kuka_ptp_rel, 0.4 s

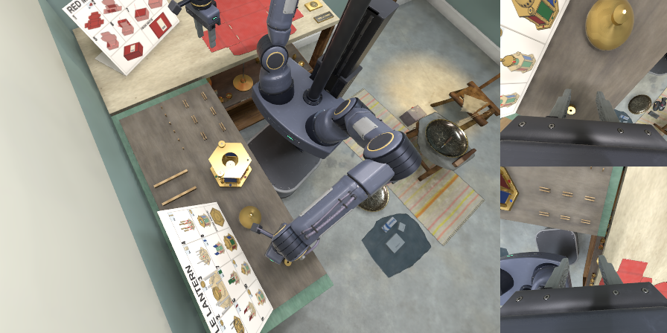R joints 35 -20 19 103 -13 90 -17, 265 -340 304, 0 0 -100, 0 -100 0, 52. L joints 11 40 7 73 -27 68 -72, 561 305 93, -1 0 -100, -97 -23 1, 44. Torso joints 477. Base. Camera 662 223 908, -27 -20 -94, -70 71 5

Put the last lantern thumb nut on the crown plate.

L: PTP_REL {A1 5.01, A2 2.58, A3 -3.13, A4 -5.60, A5 2.32, A6 -0.41, A7 3.95}
